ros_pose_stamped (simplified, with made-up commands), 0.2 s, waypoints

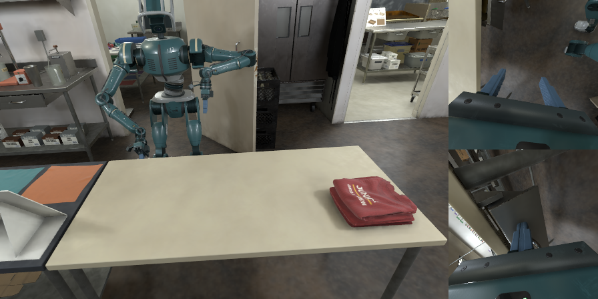R 558 -111 726, 84 16 -52, -54 8 -84, 0. L 347 251 944, 28 -8 -96, -96 -1 -28, 71. Base. Camera 1708 356 1524, -85 0 -53, 2 100 -5
right_pose: {position: {x: 0.5578, y: -0.1106, z: 0.7260}, orientation: {x: -0.619, y: 0.614, z: -0.279, w: 0.403}}
right_gripper: {position: 0.0000}
left_pose: {position: {x: 0.3471, y: 0.2513, z: 0.9440}, orientation: {x: -0.698, y: 0.701, z: -0.131, w: 0.071}}
left_gripper: {position: 0.0709}
base: {forward: 0.0000, left: 0.0000, turn_left: 0.000}

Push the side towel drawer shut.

right_pose: {position: {x: 0.5647, y: -0.1109, z: 0.7258}, orientation: {x: -0.619, y: 0.610, z: -0.284, w: 0.406}}
right_gripper: {position: 0.0003}
left_pose: {position: {x: 0.3473, y: 0.2513, z: 0.9441}, orientation: {x: -0.698, y: 0.701, z: -0.131, w: 0.071}}
